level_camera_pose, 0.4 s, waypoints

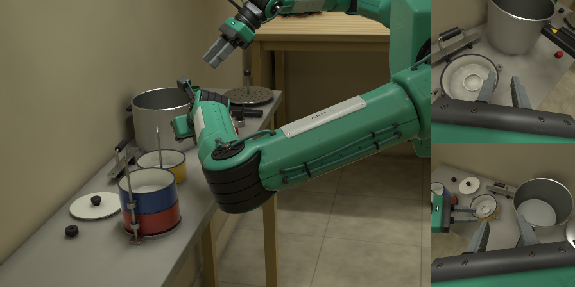R -42 448 1588, -73 65 -23, -30 0 95, 49. L -109 595 1443, -31 60 74, 92 -2 40, 28. Base. Camera 704, -3 39 92, 100 7 0
R490612647427565477470500595049 L473649611469560574592498540028 B500500500

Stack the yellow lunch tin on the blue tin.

L467664617468560574591498541028
